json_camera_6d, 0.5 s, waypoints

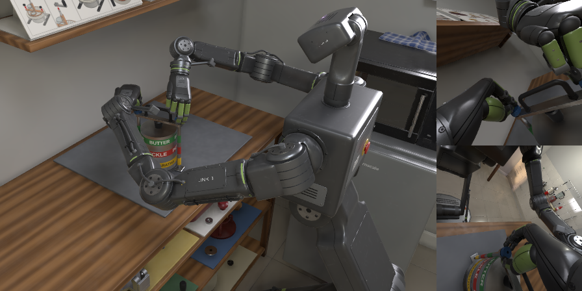R -125 -90 1400, -22 83 52, 18 56 -81, 20, tips 15 29 124, 24 64 126, 6 64 125, -10 40 65, -21 39 59. L -269 -128 1431, -2 35 94, -5 94 -35, 0, tips 15 -47 122, 25 -50 126, 6 -51 126, -10 -41 62, -21 -40 56. Base. Camera 933, 5 -83 -56
{"right": {"position": [-0.125, -0.090, 1.400], "rotation": [0.958, 0.080, 0.275, 0.185, 0.559, -0.808], "gripper": 0.020, "thumb": [0.015, 0.029, 0.124], "index": [0.024, 0.064, 0.126], "middle": [0.006, 0.064, 0.125], "ring": [-0.010, 0.040, 0.065], "little": [-0.021, 0.039, 0.059]}, "left": {"position": [-0.269, -0.128, 1.431], "rotation": [0.998, 0.055, 0.003, -0.051, 0.936, -0.349], "gripper": 0.000, "thumb": [0.015, -0.047, 0.122], "index": [0.025, -0.050, 0.126], "middle": [0.006, -0.051, 0.126], "ring": [-0.010, -0.041, 0.062], "little": [-0.021, -0.040, 0.056]}, "base": [0.000, 0.000, 0.000]}

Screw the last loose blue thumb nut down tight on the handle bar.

{"right": {"position": [-0.125, -0.091, 1.400], "rotation": [0.667, 0.574, -0.475, -0.726, 0.357, -0.588], "gripper": 0.004, "thumb": [0.017, 0.049, 0.117], "index": [0.022, 0.052, 0.122], "middle": [0.005, 0.055, 0.121], "ring": [-0.010, 0.040, 0.060], "little": [-0.021, 0.040, 0.054]}, "left": {"position": [-0.269, -0.125, 1.435], "rotation": [0.999, 0.054, 0.001, -0.050, 0.932, -0.358], "gripper": 0.000, "thumb": [0.016, -0.048, 0.122], "index": [0.023, -0.045, 0.124], "middle": [0.006, -0.045, 0.124], "ring": [-0.010, -0.041, 0.061], "little": [-0.021, -0.040, 0.056]}, "base": [0.000, 0.000, 0.001]}
